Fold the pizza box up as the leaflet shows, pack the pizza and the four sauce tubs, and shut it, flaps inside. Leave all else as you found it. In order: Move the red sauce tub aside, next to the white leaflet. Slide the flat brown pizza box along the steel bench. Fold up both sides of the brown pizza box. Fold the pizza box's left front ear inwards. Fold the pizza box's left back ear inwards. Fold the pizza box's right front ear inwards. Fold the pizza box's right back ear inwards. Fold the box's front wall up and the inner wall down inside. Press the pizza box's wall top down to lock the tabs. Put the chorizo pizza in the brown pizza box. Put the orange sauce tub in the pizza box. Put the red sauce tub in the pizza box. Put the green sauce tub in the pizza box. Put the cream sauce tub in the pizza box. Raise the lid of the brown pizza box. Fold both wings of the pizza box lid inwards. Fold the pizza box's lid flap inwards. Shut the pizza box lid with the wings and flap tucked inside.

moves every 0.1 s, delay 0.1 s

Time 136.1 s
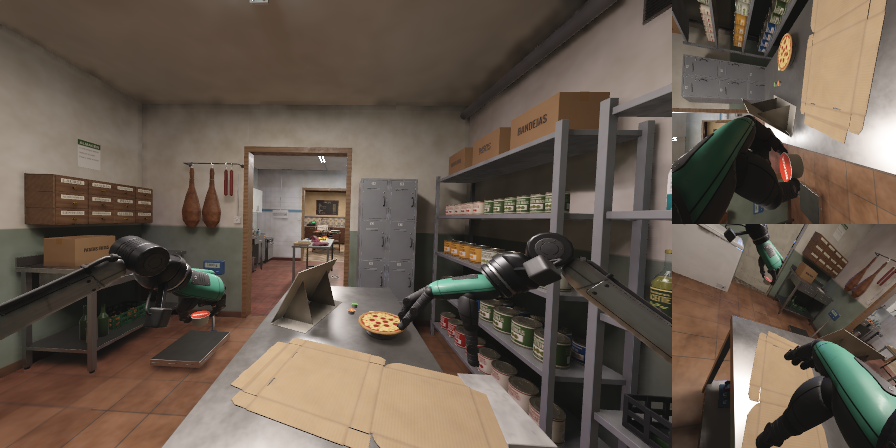C502 R545552348476597506419476554096t515488623i521606624m504606625r487607622l472604602e613565280 L424559377460578547424501434019t515478624i515431625m506455563r490457556l478458551e398551268 E487494

R500476501500500500500e496477499 L500477500e508478498
R500476500e496476500 L500475500e508477499
R500476500e496478500 L500477500e508478499
R500478500e496478500 L500478500e508479499
R500477501e496478499 L499479500e507479499
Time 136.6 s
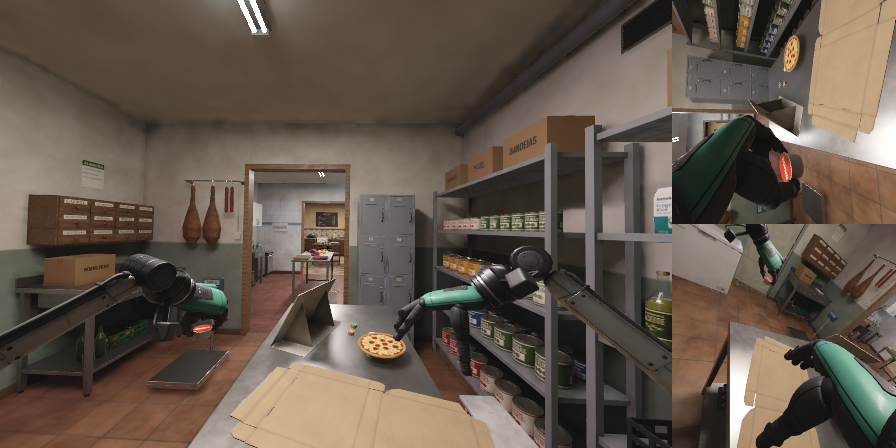C499 R544554355476597506419477554096t515488623i521606624m504606625r487607622l472604602e609568285 L423562383460578547425501434019t515478624i515431625m506455563r490457556l478458551e400554273 E487494

R499477500499500500500e496477500 L500478501e508478500
R500480500e497478499 L500480500e508480500
R500484500e498481498 L501484500499500500500e507482500
R500487501e498487498 L500489500e506488500
R500492501 L500493500e505495502
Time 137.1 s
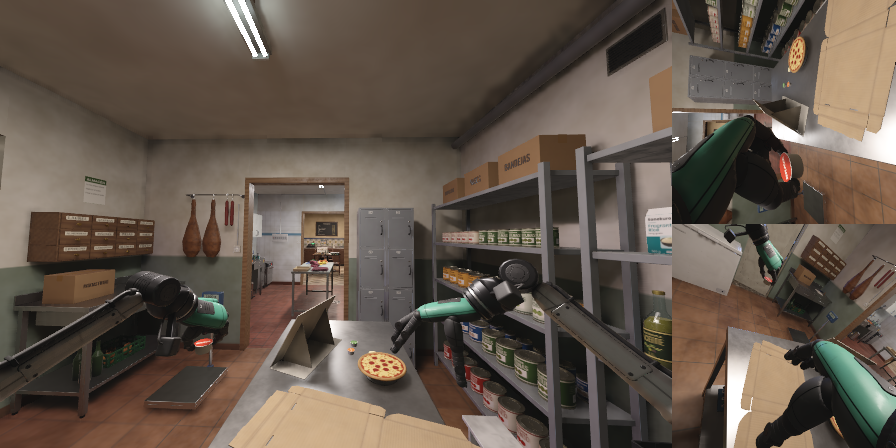C497 R542557359476597505419477554096t515488623i521606624m504606625r487607622l472604602e607570289 L422566388460579546425500434019t515478624i515431625m506455563r490457556l478458551e403557277 E487494

Le503502501
L500499501
hold
hold
hold
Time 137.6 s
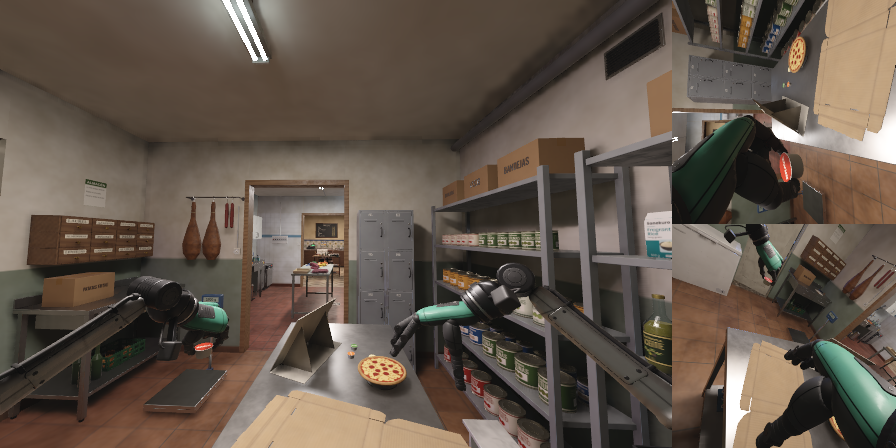C497 R542558360476597505419477554096t515488623i521606624m504606625r487607622l472604602e606570290 L422567388460579546425500434019t515478624i515431625m506455563r490457556l478458551e404558277 E487494

hold
L500498499
B500503498
B501506495
B501511491
B502514488
B502519485
